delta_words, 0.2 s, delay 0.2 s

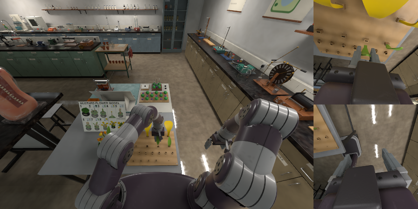R 373 671 291, 0 100 0, 100 0 0, 94. L 8 796 405, 0 99 -16, 100 0 2, 29. Base. Camera 900, 0 70 71, 100 0 0

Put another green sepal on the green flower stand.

R right 0 tipaway 0 L left 59 up 98 near 16 ccw 11 close 29
